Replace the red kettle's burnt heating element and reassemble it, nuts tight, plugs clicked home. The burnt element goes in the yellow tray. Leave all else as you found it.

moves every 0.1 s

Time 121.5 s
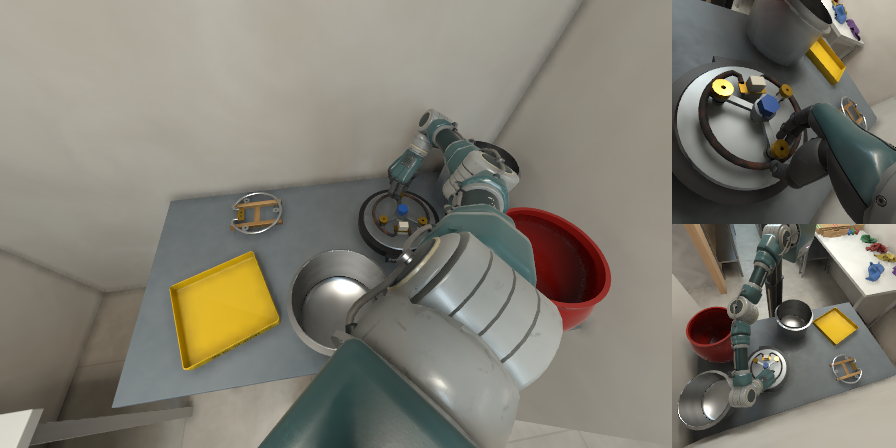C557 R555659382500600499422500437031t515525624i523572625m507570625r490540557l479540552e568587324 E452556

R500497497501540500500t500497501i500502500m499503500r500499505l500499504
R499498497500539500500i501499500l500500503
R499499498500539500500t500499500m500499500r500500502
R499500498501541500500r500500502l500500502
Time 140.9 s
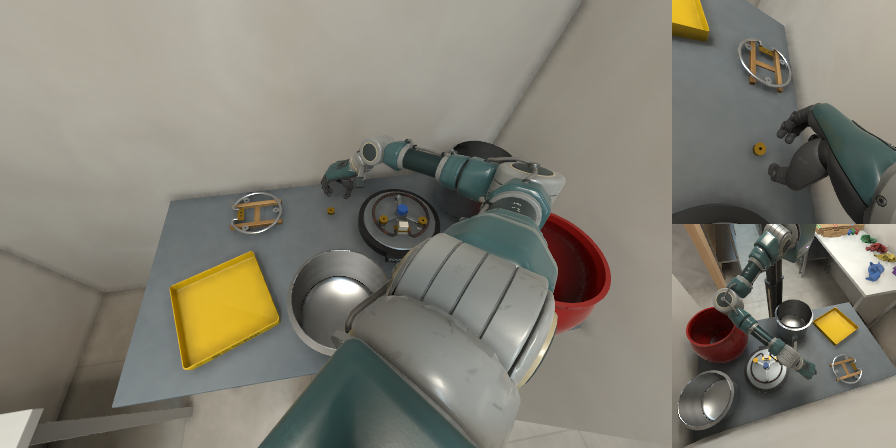C557 R503655377501600500406501534038t515520624i523574626m506573625r490540566l478540559e584582315 E452556

R529476487499532500500e528505464
R539486485499541500500e526522452
R545493484500546500500
R547497483501548500500
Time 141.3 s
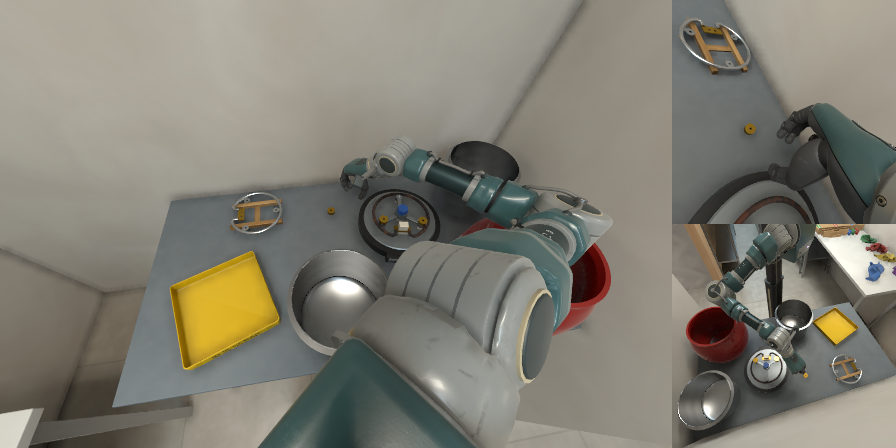C557 R518645371500600500439500579038t515520624i523574626m506573625r490540566l478540559e594589297 E452556

R546499484500548500500
R546500484500548499500
R545500484499547499500
R545499483499547499500
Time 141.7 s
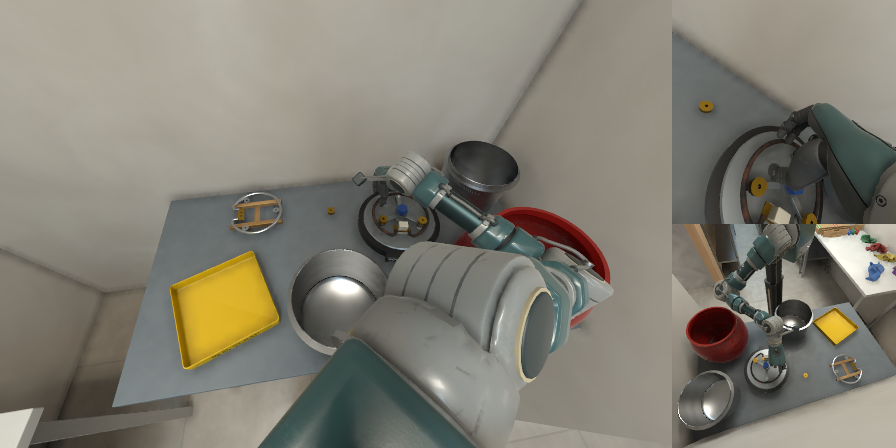C557 R537644366500600501501499600038t515520624i523574626m506573625r490540566l478540559e593602280 E452556

R545499483499548500500
R544499483499548500500e485520487
R543499483499547499500e485517493
R543499484499546499500e484516498
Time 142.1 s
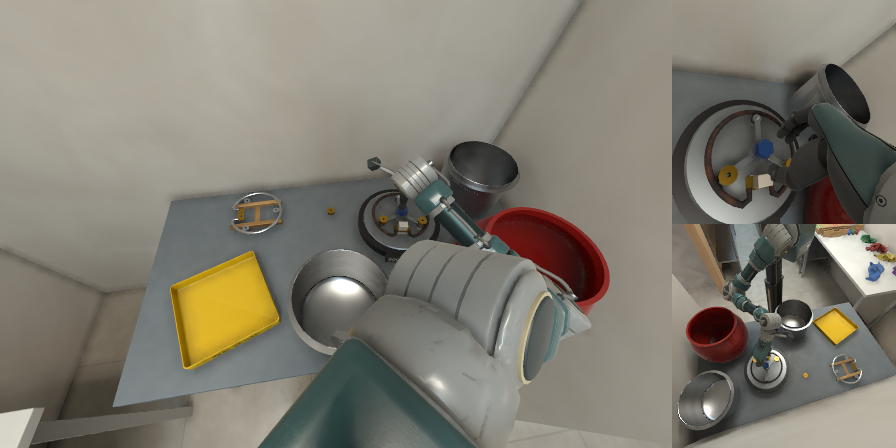C557 R556643360500600501562499578038t515520624i523574626m506573625r490540566l478540559e588611273 E452556

R536507486499540500500e484516499
R527516488499531500500
R515523492498518499500
R506524496498508499500
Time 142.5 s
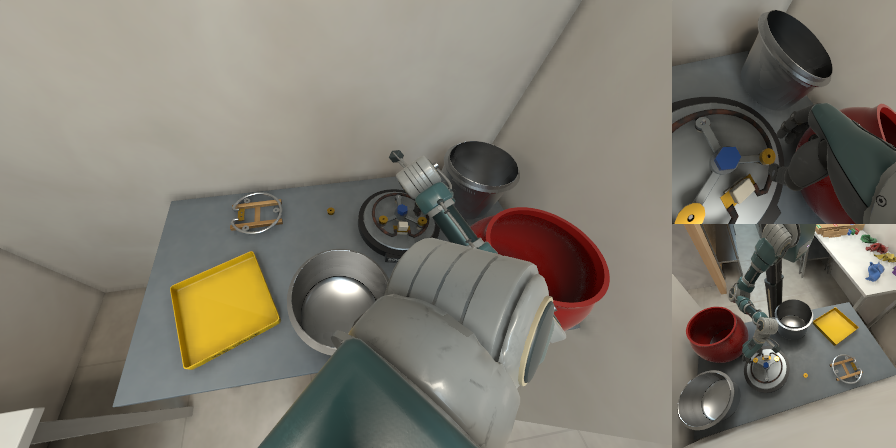C557 R568648355500600501590499544038t515520624i523574626m506573625r490540566l478540559e583616271 E452556

R501517498499502500500
hold
R499501499500500500500
hold
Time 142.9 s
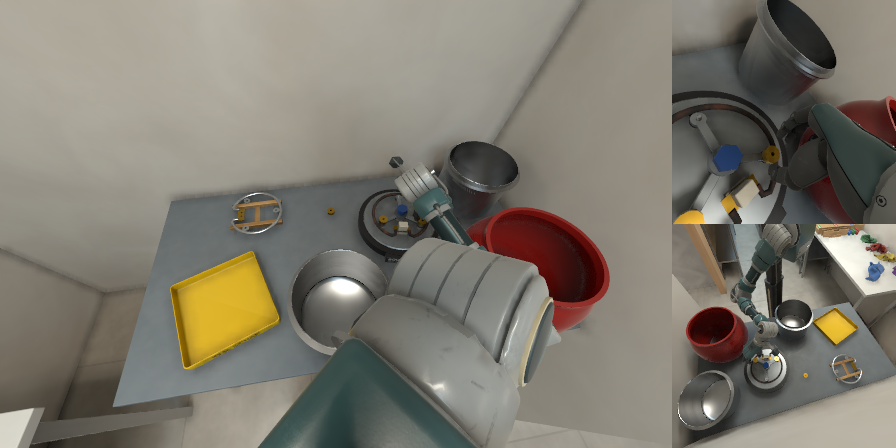C557 R569652355500600500591500542038t515520624i523574626m506573625r490540566l478540559e581618270 E452556

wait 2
R499500500
R498500501
R498500502
R499500501
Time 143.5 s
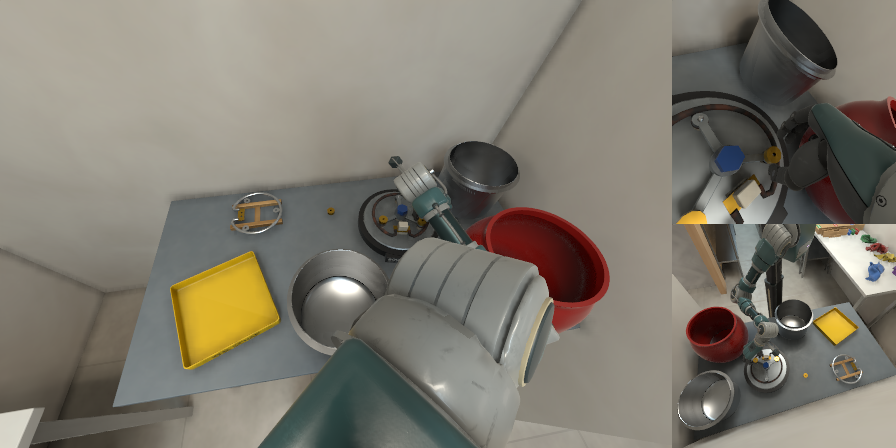C557 R568652356500600500591500542038t515520624i523574626m506573625r490540566l478540559e581618271 E452556

hold
hold
R500506498i500499499
R500513497t501508499i500495499m500496499r500500499
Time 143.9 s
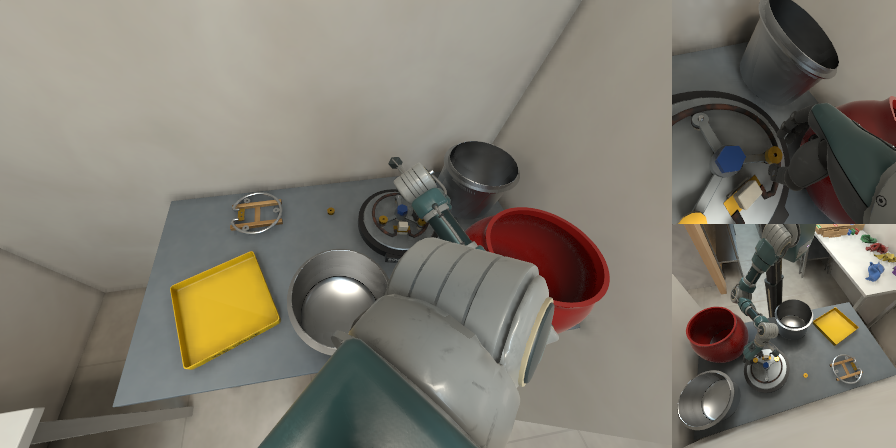C557 R569654355500600500591500542037t515521624i523573625m506573625r490540566l478540559e581618271 E452556

R501516496t500502500i500498500m500498500r500500501
R501514496t500508499i500497500m500496499r500500499
R501510497t501517496i499491499m500492498r500500497l501500498
Rt500498500i500501500m500500501r500500501l500499500
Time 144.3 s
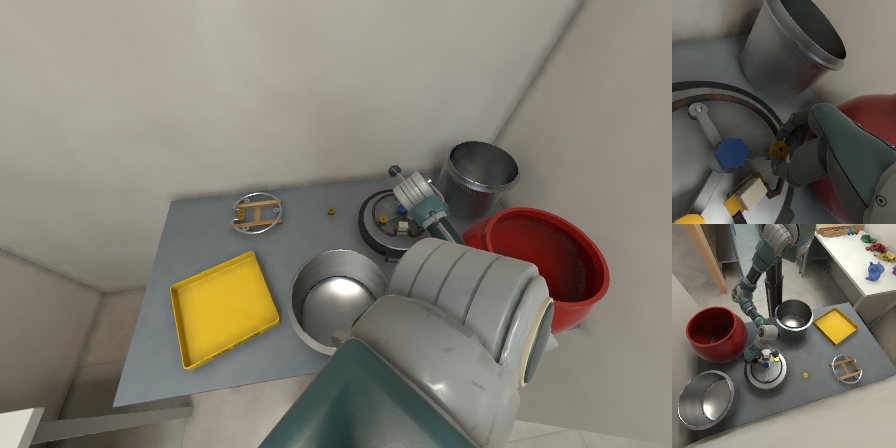C557 R569659354500600500591500542022t515530623i523567625m506566624r490540564l479540558e580619268 E452556

Rt500493501r500500502
Rt500499501i500499500m500501501r500500502l500500501
Rt501515497i499491499m500493498r500500498l501501499
Rt502527491i499485496m499487495r500500497l501501497
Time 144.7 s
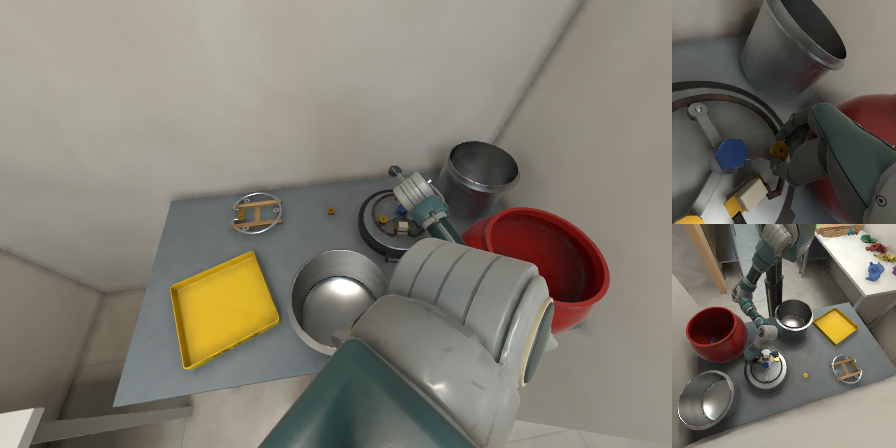C557 R569659354500600500591500542021t516529624i523566625m506565624r490540565l479539558e580619268 E452556

Rt499497501i501502501m500497501r500500501l500500501
Rt500505499i500498499m500499500r500500501l500500501
Rt501516495i499492498m500494498r500500499l500500499
Rt503526491i498487496m500490495r500500497
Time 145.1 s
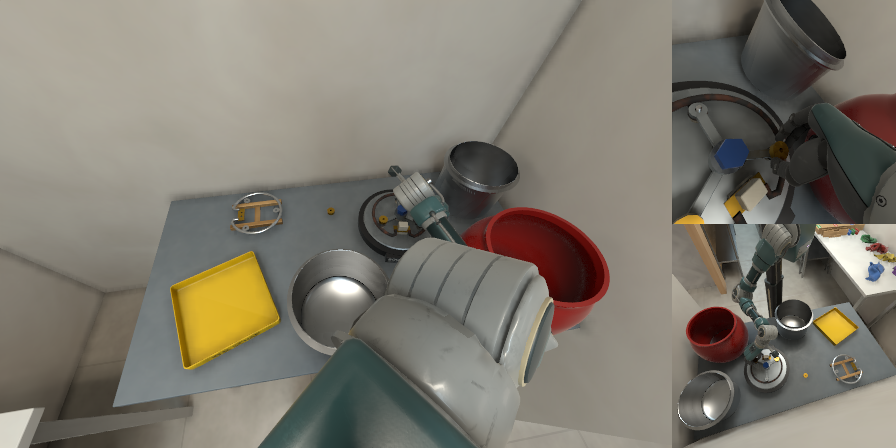C557 R569659354500600500591500542020t515530624i524565625m506564624r490540564l479540558e580619268 E452556

R499499499t502520494i499491498m500493497r500500497l501500497
Rt502520493i499490497m500492497r500500497
Rt502521493i498489497m500491497r500500497l501501498
Rr500500497l500500498
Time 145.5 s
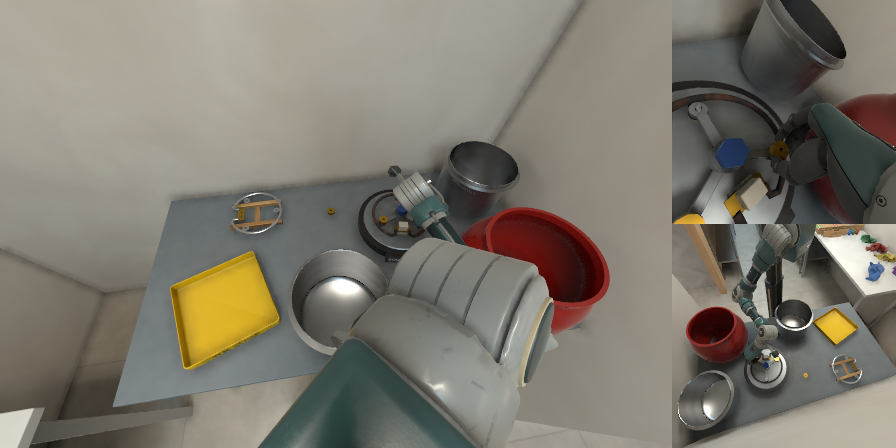C557 R569659354500600500591500542019t516530624i524565625m506564624r490540561l479540555e580619268 E452556

Rr500500497l500500498
Rl500500498
hold
R499499500500499500500r499501498l500501498
R499500500500497500500e506496500
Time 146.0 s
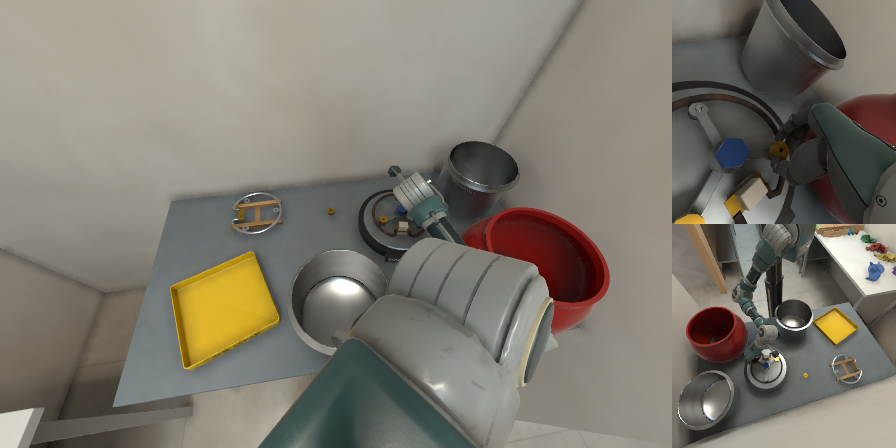C557 R569659354500600500591500542019t516530624i524565625m506564624r490540558l479540552e580619268 E452556

R499500500500490500500
R500500499500481500500t502523492r500502499l500501499
R500500500500470500500t502520493i499490497m500492497
R500500500500461500500e531469479
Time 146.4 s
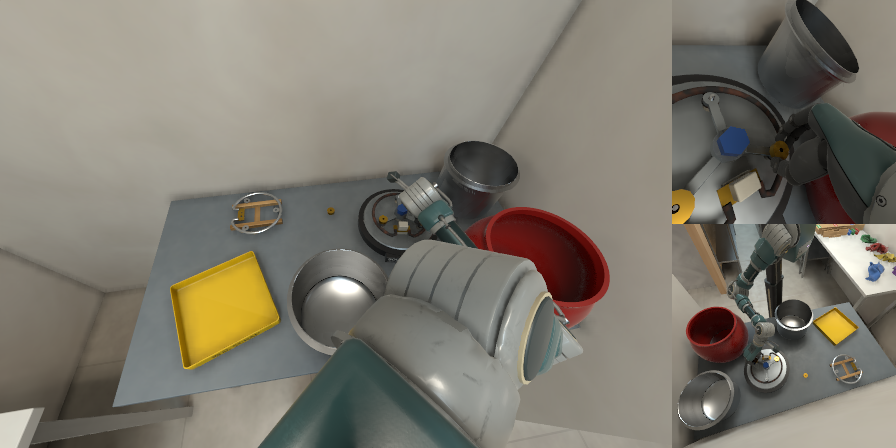C557 R569659355500600500581500558019t516530624i523565625m506564624r490542556l478541551e586614264 E452556

R500500500500456500500t502521493i498489497m500491497
R500501500500455501500t502523492e528465482
R500501500500456501500t502526490i498487496m500489496e517478482
R500501500500459500500t503529488i498486495m500488495e508488485
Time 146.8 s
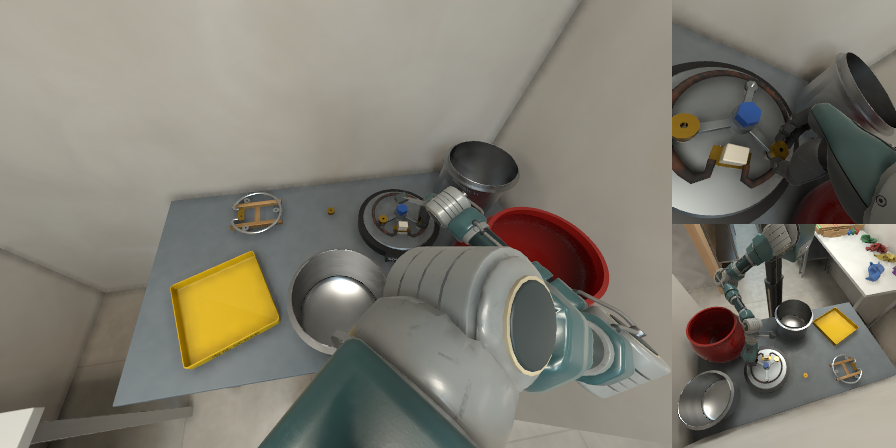C557 R569659355500600499526501597019t516530624i523565625m506564625r490543556l478542551e597601256 E452556

R500500500501473500500e503495491
hold
hold
hold
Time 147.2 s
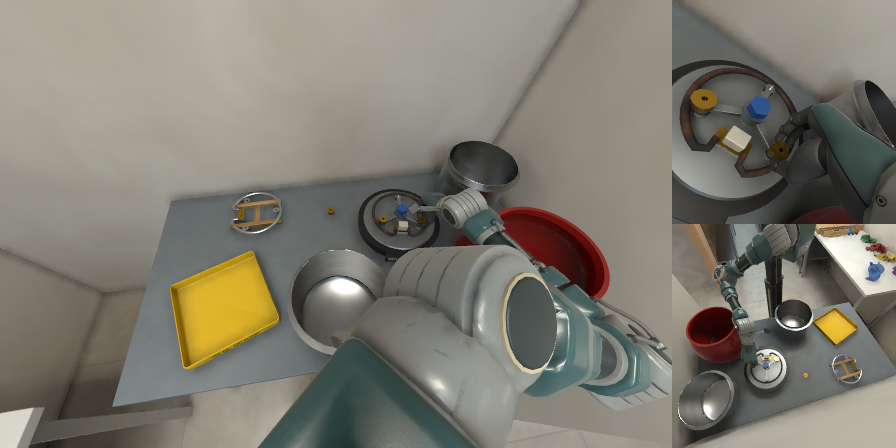C557 R569659355500600500502500600019t517531624i524564625m506564624r490543556l478542551e598599253 E452556

R498500500t501522492i498489496m499491496e496505500
R498500499500503500500t500508498i499496499m500497499e491512498
R498500499500510500500t500499500i500501500m500501500e481525496
R498500499500520500500t500499500i500501500m501501500
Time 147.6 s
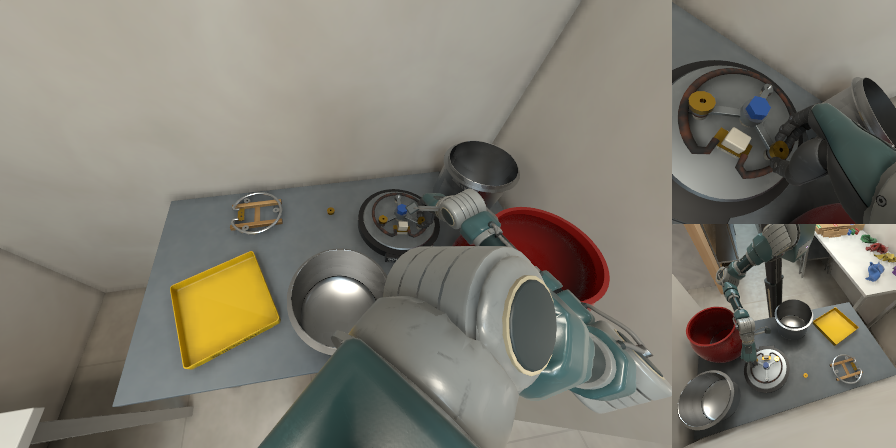C557 R569659355500600500508500600021t516529624i524566625m506565625r490543556l478542551e594604252 E452556

R498500499499535500500t501498500i500501500m500501500
R498500499499547500500t501498500i500502500m500502500
R497500500500555499500t500494500i500505500m500505500r500499501l500499501
R497499500500556499500t499502500i500498500m500498500r500498510l501497509
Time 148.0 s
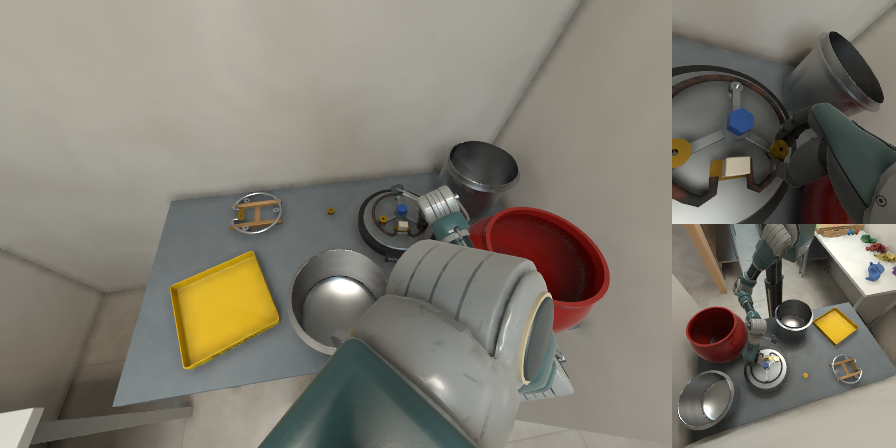C557 R569659354499600500562500578027t516526624i524569625m506568625r490542556l478542551e577622255 E452556

R498499500500557499500i500496500r500498510e449530541
R499499500499553499500
R499499500499534499500t499501500i499499500m500500501
R499499499500511499500t501506499i499497499m500497499r500500499l500501500
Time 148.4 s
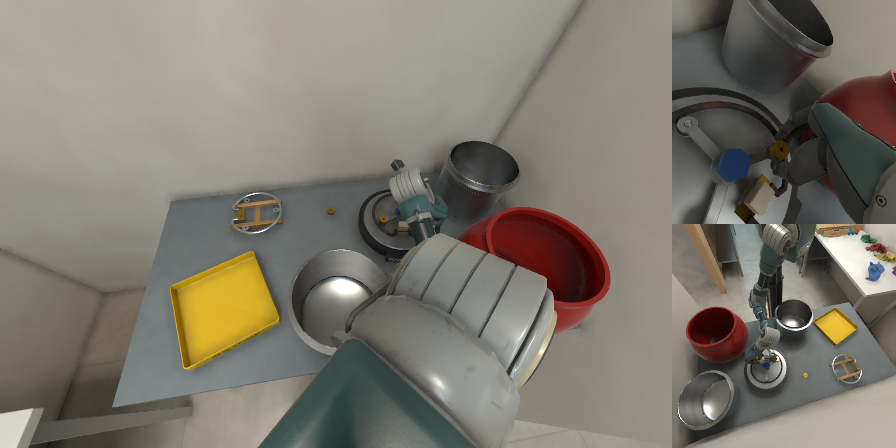C557 R569659354500600500598500521023t515528624i524567626m506567626r490540566l479539559e559631269 E452556

R500499498500492499500t502514496i499493498m500492497r500500497l500500498
R500500498500480500500t502519493i499490497m499489495l501500497
R500500499500465500500t501516495i499491498m499491497r500500497l501500497e533486475
R500500499500452500500m500492497r500500497l501501497
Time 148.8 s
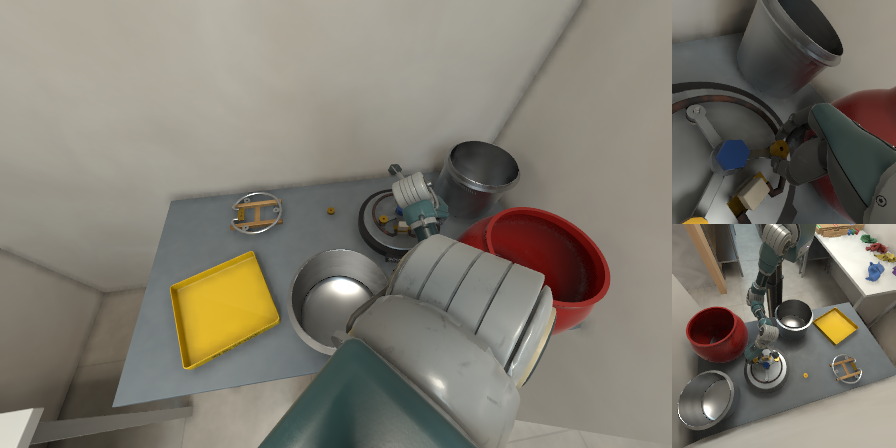C557 R569659354500600500589500545019t516531623i524566625m506565625r490540563l479539557e566629263 E452556

R500499500500445500500i499491497r500500497
R500500500500444501500t501517494i499490497r500500497l500500498e554459472
R500500500500444501500r500500497l500500498
R500500500500448501500l500500498
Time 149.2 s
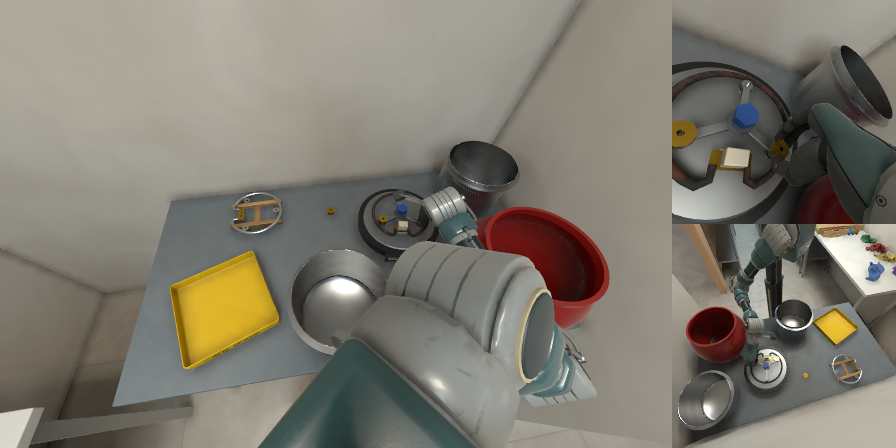C557 R569659355501600499531500595019t516531623i524565625m506564625r490540559l479540554e587613253 E452556

R499499500501467500500r500501498l500501498
R499499500501487500500
R498500500
Rt500517494r499501499l500501499
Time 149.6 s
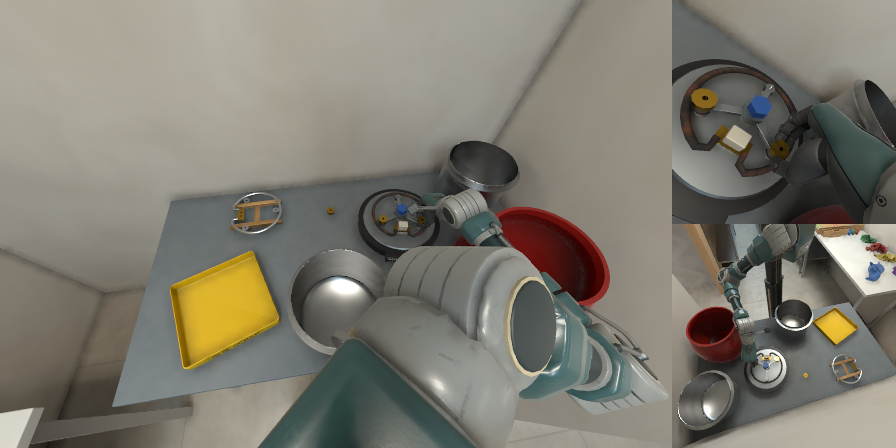C557 R569659354501600500502500600019t516531623i524565625m506564625r490541557l479541552e595604252 E452556

Rt500513496i499493498m500494497
Rt500505499i499498499m500498499r500501500
R499500501500503500500t501500500i500501500m500501500r501499501l500499501
R499500500500510500500t500499500i500501500m500501500
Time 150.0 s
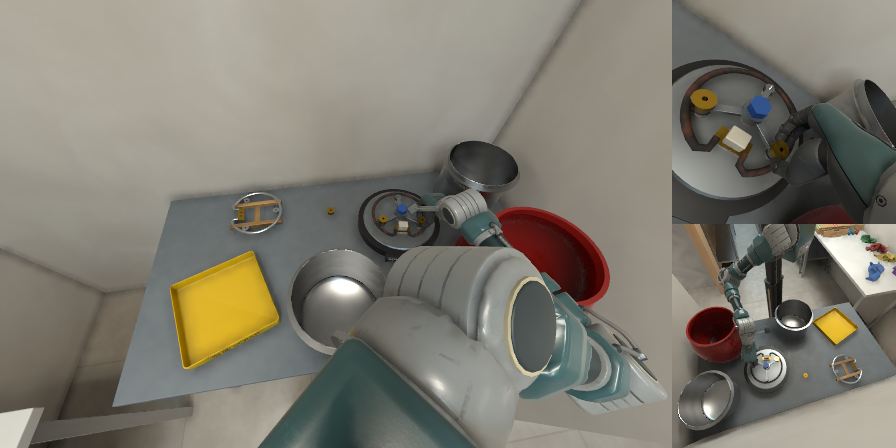C557 R569659354500600500504500600022t516529624i524566625m506565625r490541557l478541551e594604252 E452556

R499500500500520500500t500499500i500502500m500502500
R498500500500535500500t500499500i500503500m500503500e469534506
R497500500500547500500t501497500i500504500m500504500
R497499500500555499500i500502500
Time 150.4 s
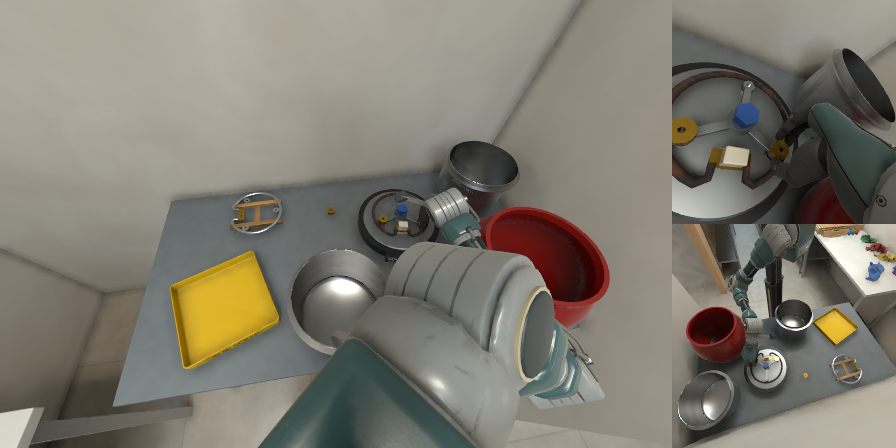C557 R569659355500600500546500589027t516527624i524569625m507568625r491540558l478540552e583617253 E452556

R498499500500557499500t499502500i499498500m500498500r499500508l501499507
R499499500500557499500i499496500m500496500e449530541
R499499500499553500500
R499498500499534499500t499503500i500496500m500496500r500500502l500500502
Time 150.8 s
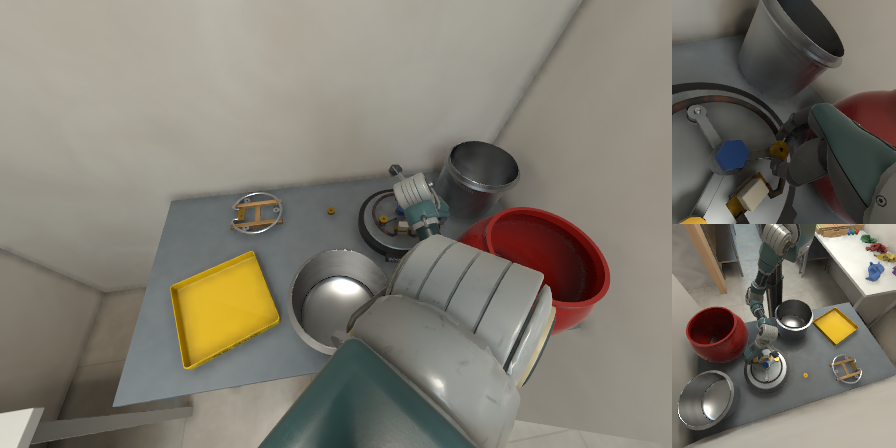C557 R569659355500600501595500531024t515528624i523567625m507567625r490540565l479539559e562630267 E452556

R499499499499511499500i500499500m500501500
R500500498500492499500t501505499i500498500m500496499
R500500498500480500500t502513496i499494498m499493497r500500497l500500497
R500500498500465500500l501500497e532486474
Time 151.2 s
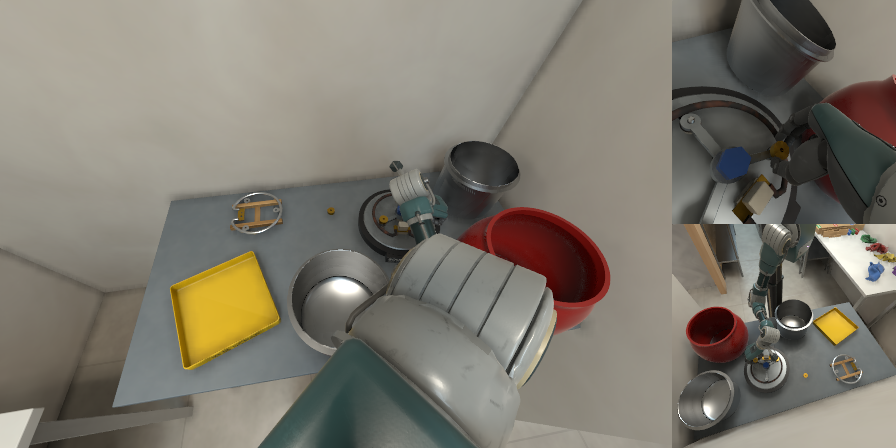C557 R569659355501600500594499533021t516530624i524566625m506566625r490540565l479539559e562630267 E452556

R500500499500453500500t500513496i499493498m500492497r500500497
R501499499500446500500t499514496i499493498m500492497r500500497l501501498
R501500499500444501500t499516495i499492498m500491497l501500498e555459472
R501500500500443501500t499518494i499491498m500490497r500500497l500500498
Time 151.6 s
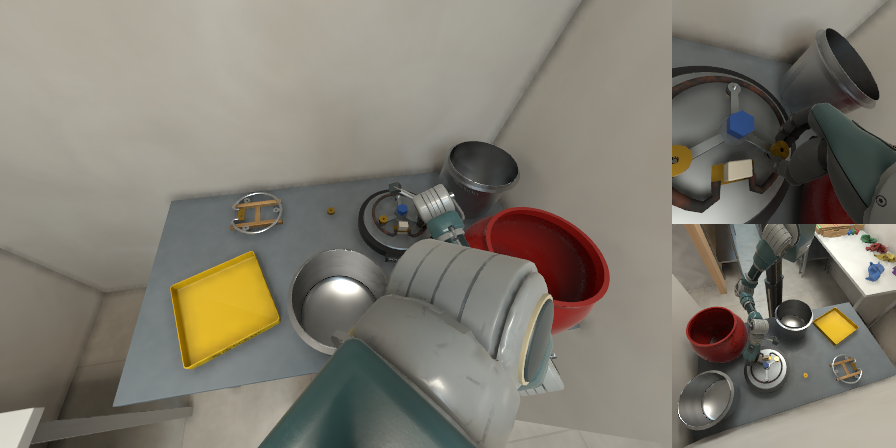C557 R569659355501600499550500587019t517531624i523565625m506565625r490540561l479540555e581619254 E452556

R501500500500447501500r500500497l500500498
R501499500501466500500l500500498
Rr500501498l500501498
hold
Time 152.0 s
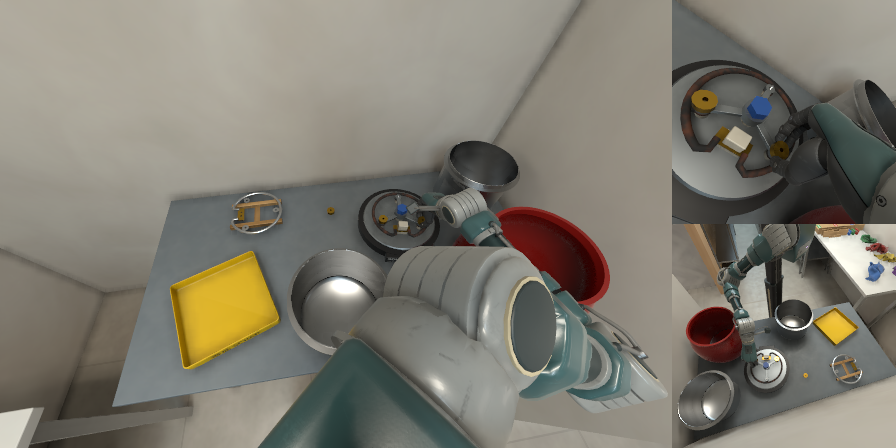C557 R569658354501600500502500600019t517531624i524565625m506565625r490540558l479540553e595604252 E452556

hold
R500500500t499510497i499496499m500495498
R499500500500503500500t500501500i500500501m500499500r500499501l500499501
R499500499500510500500t500499500i500501500m500501500
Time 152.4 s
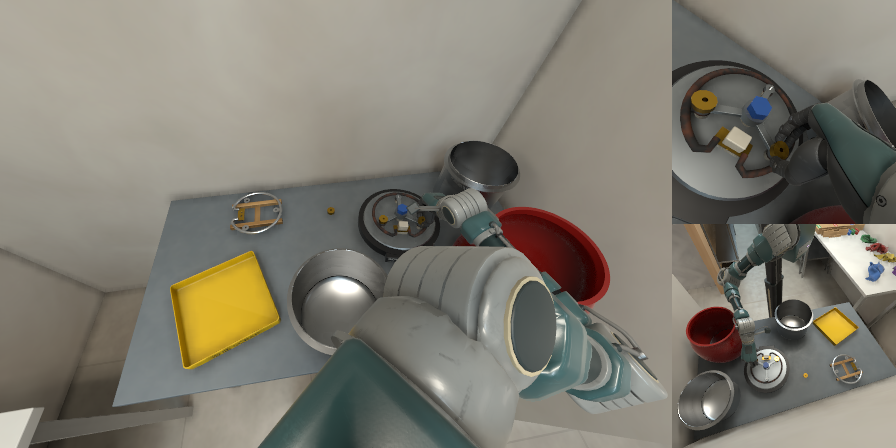C557 R569658355500600500504500600021t517530624i524565625m506565625r490541558l479540552e595604252 E452556

R499500499500520500500t500499500i500502500m500502500
R499500499500535500500t500498500m500502500
R498500500500547500500t500497500i500502500m500503500e456543514
R497499500500554500500t500496500i500503500m500503500
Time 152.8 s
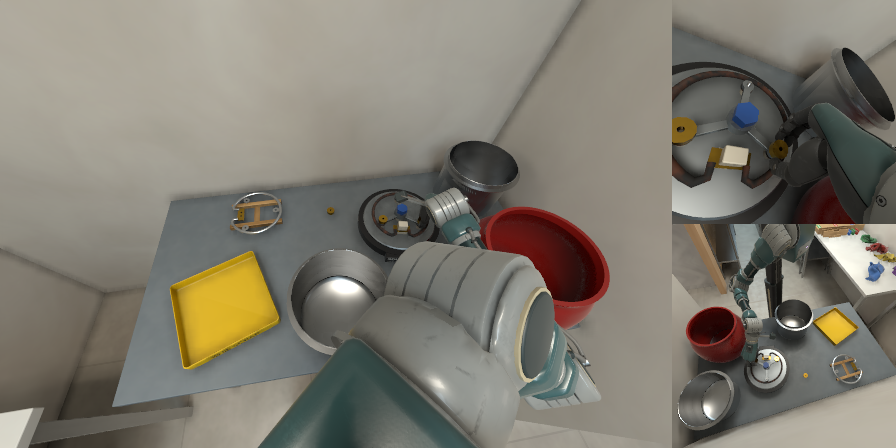C557 R569659354500600500546500589026t517527624i524568626m506568625r490540559l478540553e582617253 E452556

R497499501500556499500t498502500i500497500m500497500r500500507l501499507
R498499500499557499500t498504500i500494500m500495500e449530542
R498499500499553499500m500495500l500500505
R499499500500534499500t500499500i499498499m500500499
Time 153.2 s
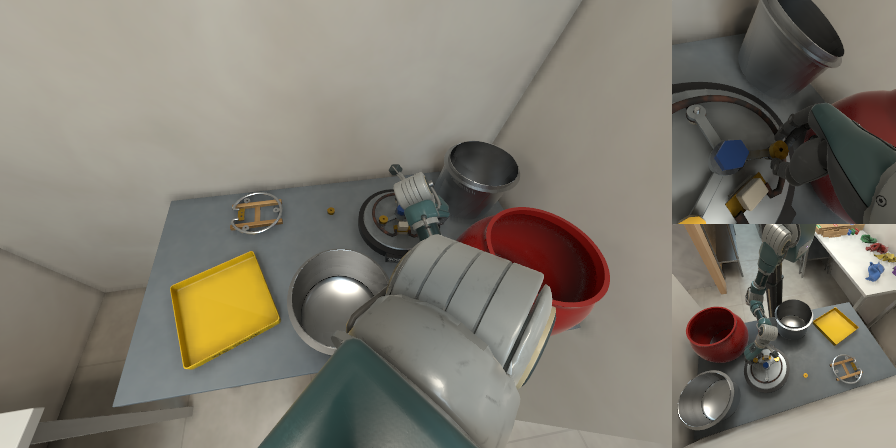C557 R569659354500600500595500531022t514528624i525566626m506565625r491540565l479539560e562630267 E452556

R499499499500511499500t502507498i499496498m500497498r500501500l500501499
R499499498500492500500t503515496i498492498m500492497r500500497l501500497
R500499498499480500500t503520493i498490497m500490496l501500497
R500499499500465500500t501516495i499491497m500492497r500500497e533486475
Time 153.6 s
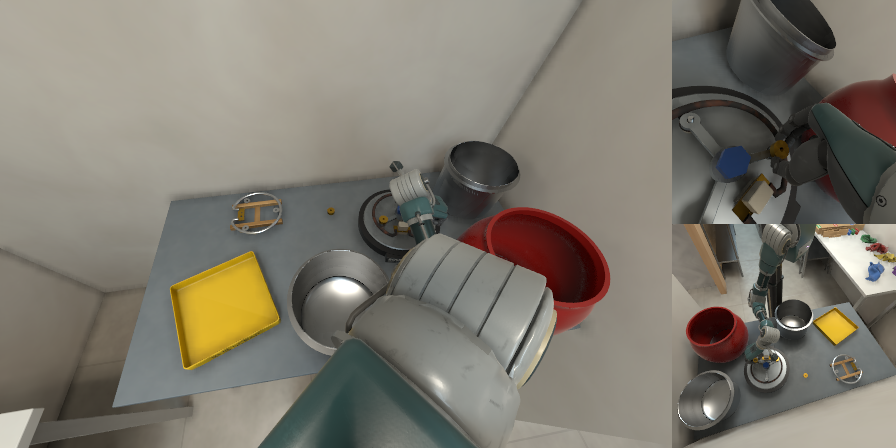C557 R569659354500600500594500533020t516530624i524566625m506564625r491540563l479539557e562630266 E452556

R500499500500452500500i499490497r500500497l500500497
R500499500500445501500
R500499500500444501500t500512497i499493499m500495499r499500497l500501498e554459472
R500500500501444500500t500514496i499492498m499494498r499500497l500501498
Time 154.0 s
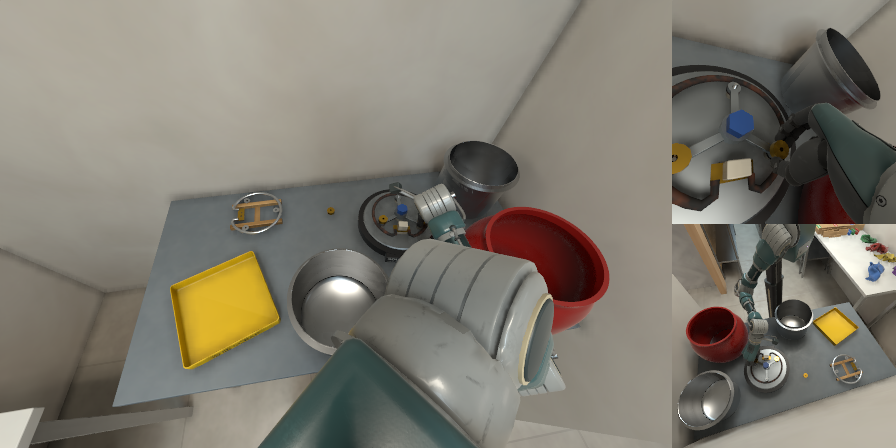C557 R569659355500600499549501587020t516530624i524565625m506564624r490540560l479539554e581618254 E452556

R500500500501448500500t500516495i498490498m499493498l500501498
R500499500501467501500t501519494i498490497m500492497r500501498l500501498
R500499500500487501500
R499500500t501520494i499488497m500491497l500501499
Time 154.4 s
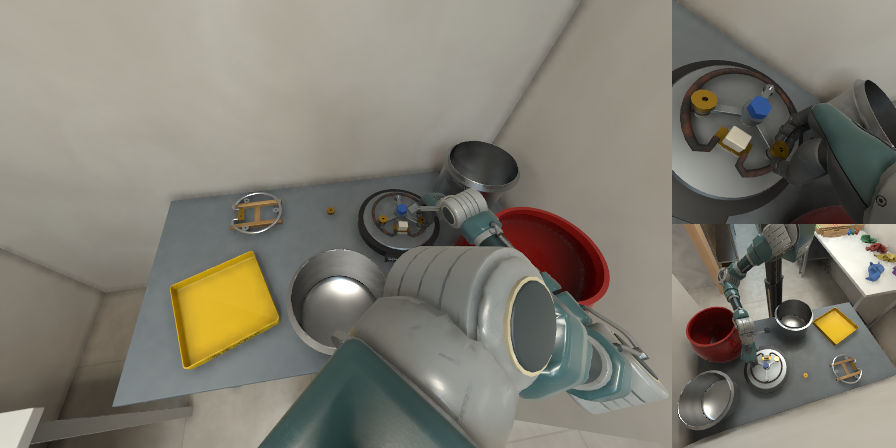C557 R569659354500600500502500600019t516530624i524565626m506564625r490541557l478541552e595604252 E452556

Rr500501499l500501499
Rt500513496i499492498m500495498
R498500500500501500500t500504499i499498499m500498499
R498500500500503500500t500499500i499501500m500501500r500499501l500499501
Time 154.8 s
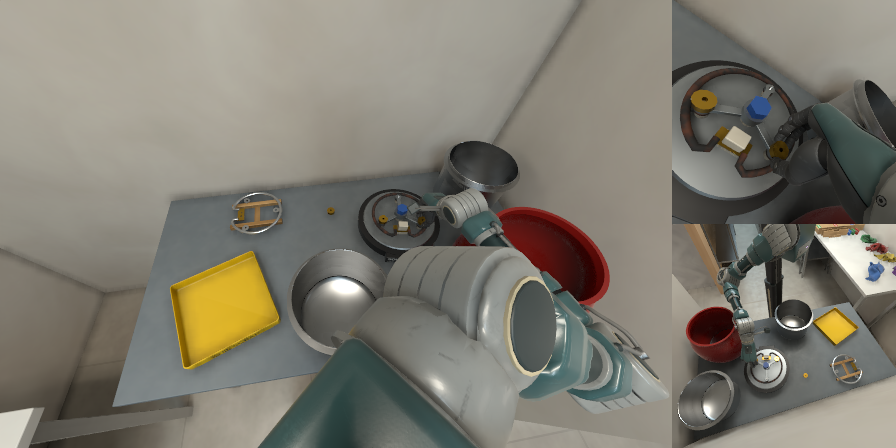C557 R569659355500600500502500600020t516529624i524565626m506564625r490541556l478542551e595604252 E452556

R498500499500510500500i500502500m500501500
R499500499500520500500t500499500i500502500m500502500
R498500500500535500500t500498500i500503500m500502500
R498500500500547499500t500495500i500505500m500505500r500500501l501500501e456544514
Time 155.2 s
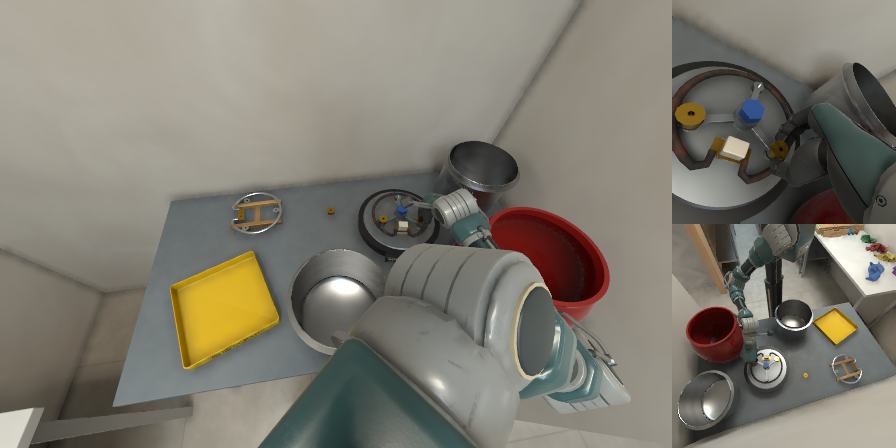C557 R569659354500600500529500596025t515527624i524568626m506567625r490540557l478541552e587613252 E452556

R497499500500554499500r500500503l500500503
R498499500500556499500t500503500i500495499m500497500r500500508l501498507
R498499500500557499500e449530541
R499499500499553499500t500505500i500494500m500495500r500500505
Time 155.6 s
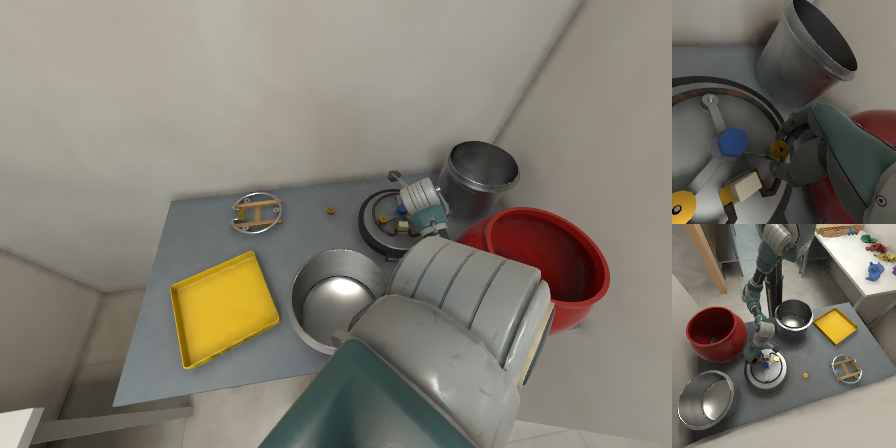C557 R569659354500600501588500548025t515527624i524567625m506567625r490540564l479539558e567628263 E452556

R499499500499534499500t500502500i499500500m500499500
R499500498499511500500t500504499i499498500m500497499r500501500
R500500497500493500500t501512497i499494498m500493497r500500497l500501498
R500500498500481500500t502519494i499490497m500489496l501500497
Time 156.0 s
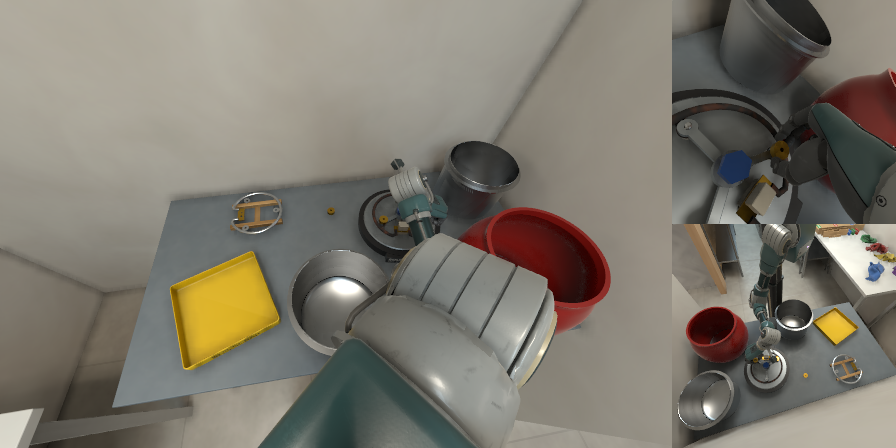C557 R569659354500600500597500525021t516530624i524566626m506567626r490540565l479539559e560631268 E452556

R500500498499465500500t501518494m500489496r500500497l501500497e533486475
R500500499499451500500t500518494i498489497m500489496r500500497l501501497
R501500499500445500500t500516495i498490498r500500497l501500498e553467465
R501500499501444501500t500518494i498490497r500500497l500500498
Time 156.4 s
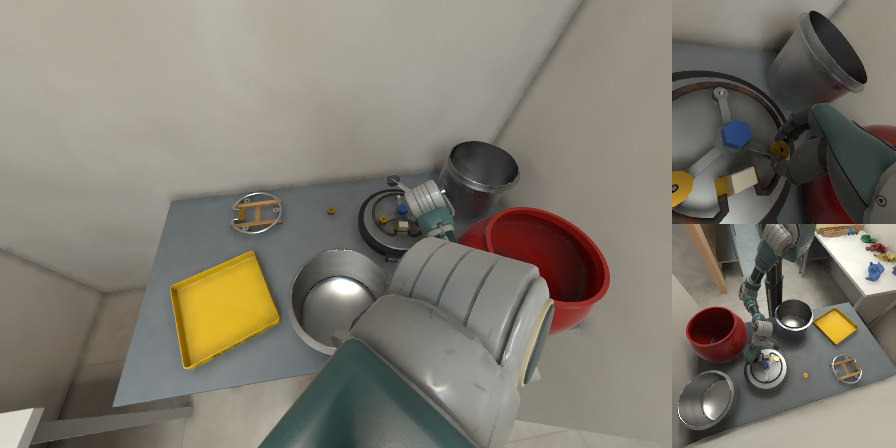C557 R569659355501600499566500575019t516531624i524565625m506565625r490540561l479540555e576623257 E452556

R501500499500443501500r500500497l500500498
R501500500500447500500l500500498e553444492
R500500500501466500500r500501498l500501498
hold
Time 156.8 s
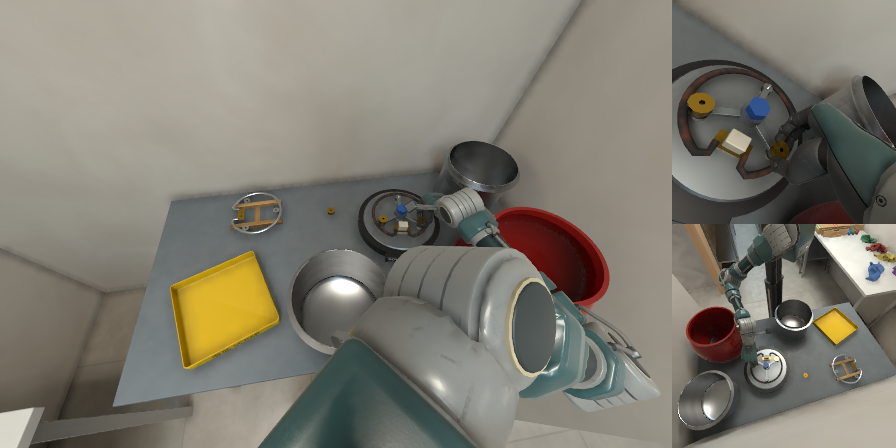C557 R569659355501600500504500600019t517531624i524565625m506565625r491540558l479540553e595604252 E452556

hold
Rt499516495i499492498m500492497r499501499l500501499
Rt498513496i499494498m500493498
R500500500500499500500r499501499l500501499
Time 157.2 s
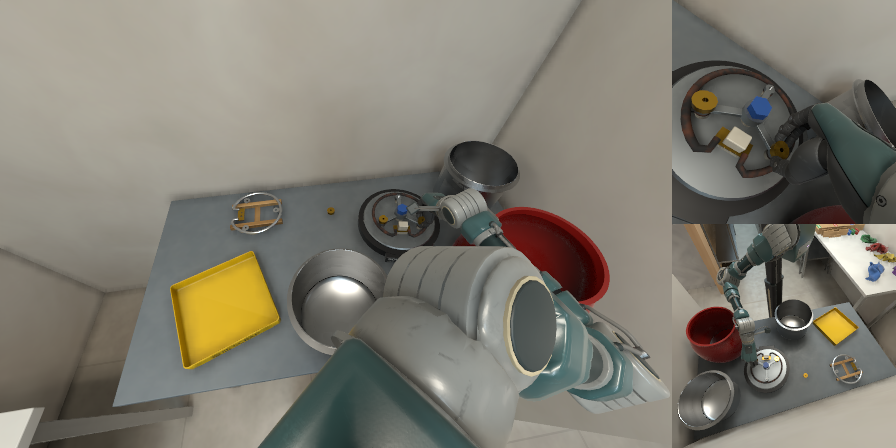C557 R569659355500600500503500600019t517531624i524565625m506565625r490541557l478541551e595603252 E452556

R500500500500500500500t499507498i499497499m500496499
R500500500500501500500t501500500i500499500m500499500r501499501l500499501
R499500500500506500500t500499500i500501500m500501500r501499501l500499501
R499500499500514500500t500499500i500502500m500502500
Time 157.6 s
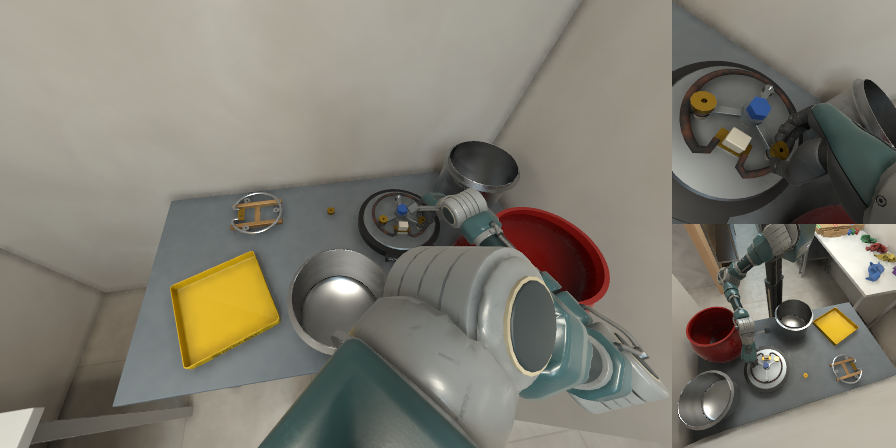C557 R569659355500600500505500600022t517529624i525566625m506566626r491541557l478541552e595604252 E452556

R499500499500527500500t500499500i500502500m500502500
R498500499500542499500t500498500i500502500m500503500
R497500500500552499500t499495500i499504500m500504500r500499502l501499502
R497499501500556499500t499495500r499499506l501499504e448542530
